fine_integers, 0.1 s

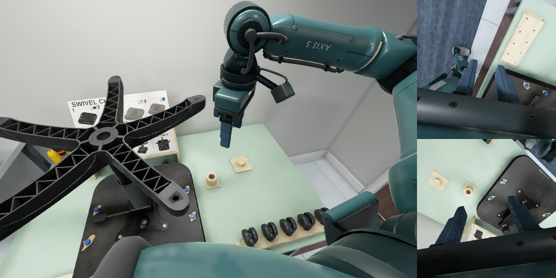R 367 -198 496, 1 0 -100, -65 76 0, 66. L 197 473 336, 0 0 -100, 100 0 0, 30. Base. Head -22 44. Camera 105 -32 765, 67 -28 -69, -38 -92 0
36676,-19846,49617,-10866,29377,5,6616,19740,47267,33576,22204,22205,27,2980,0,0,0,-3915,7628

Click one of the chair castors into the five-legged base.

35179,-22087,44944,-9117,30025,-10,6616,19770,47263,33554,22209,22211,32,2980,8,12,0,-3889,7637
